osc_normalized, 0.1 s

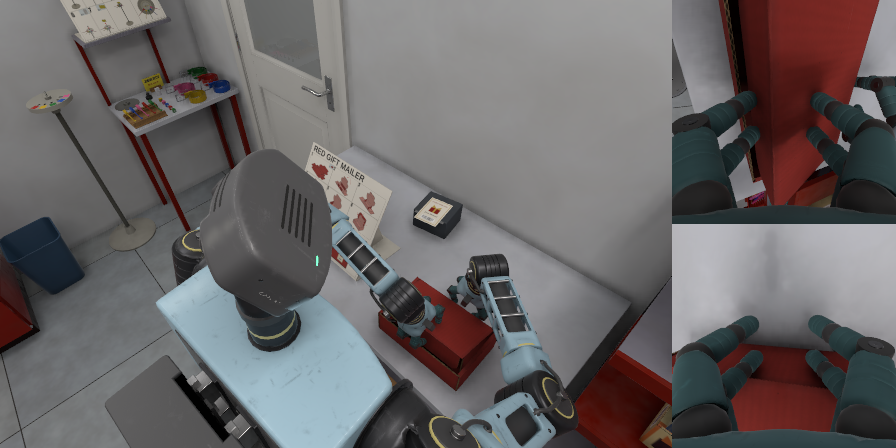R 567 -45 65, 21 19 -96, -4 -98 -20, 42, tips 19 -29 131, 19 29 131, -19 29 131, -19 -29 131. L 409 -13 113, 41 -2 -91, 91 -4 41, 45, tips 18 30 131, 19 -31 131, -19 -31 131, -19 30 131. Base. Camera -68 -279 991, 47 54 -70, 69 -72 -8

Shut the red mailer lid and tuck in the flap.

[0.000, 0.000, 0.000, 0.000, 0.000, 0.000, 0.25, 0.000, 0.000, 0.000, 0.000, 0.000, 0.000, 0.000, 0.000, 0.000, 0.000, 0.000, 0.000, -0.021, 0.003, -0.018, 0.007, 0.127, 0.003, 0.47, 0.000, 0.000, 0.000, 0.000, 0.000, 0.000, 0.000, 0.000, 0.000, 0.000, 0.000, 0.000, 0.000, 0.000, 0.000]
